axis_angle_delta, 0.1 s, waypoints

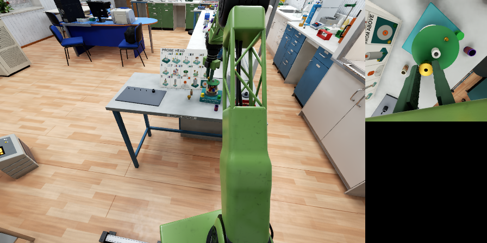R 931 -220 158, 0 0 -100, -91 -42 0, 23. Base. Camera 20 177 679, 71 -16 -69, -22 -97 0

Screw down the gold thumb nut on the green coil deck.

position: 0.1 -0.1 0.0; rotation: 0.00 0.00 -1.00 28.1; gripper: 1.7
base: 0.0 0.0 0.0
